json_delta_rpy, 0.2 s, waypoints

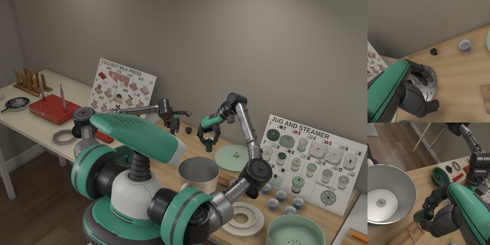R 516 24 236, 0 0 -100, -48 88 0, 20, tips 14 28 124, 23 62 126, 6 64 125, -10 42 56, -22 42 51. L 586 265 145, -1 0 -100, -90 -43 1, 38, tips 15 -20 124, 24 -73 125, 6 -74 125, -10 -40 66, -21 -39 60. Base. Camera -666 -752 1234, 67 51 -54, 60 -80 -2

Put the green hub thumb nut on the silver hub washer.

{"right": {"position": {"x": -46.2, "y": -11.6, "z": 6.6}, "rotation": {"roll": -0.3, "pitch": 0.4, "yaw": 9.0}, "grip": 0.05, "thumb": {"thumb_x": 1.7, "thumb_y": 20.0, "thumb_z": -6.0}, "index": {"index_x": -1.7, "index_y": -10.7, "index_z": -3.6}, "middle": {"middle_x": -0.3, "middle_y": -8.8, "middle_z": -4.1}, "ring": {"ring_x": -0.1, "ring_y": 0.2, "ring_z": -0.1}, "little": {"little_x": 0.3, "little_y": 0.0, "little_z": -0.1}}, "left": {"position": {"x": 0.0, "y": -0.1, "z": 0.0}, "thumb": {"thumb_x": -0.1, "thumb_y": 0.2, "thumb_z": 0.0}, "index": {"index_x": 0.0, "index_y": -0.1, "index_z": 0.0}, "middle": {"middle_x": 0.0, "middle_y": -0.2, "middle_z": -0.3}, "ring": {"ring_x": -0.1, "ring_y": 0.5, "ring_z": 0.0}, "little": {"little_x": 0.3, "little_y": 0.2, "little_z": 0.2}}, "base": {"forward": 0.2, "left": 0.1, "turn_left": 0.0}}
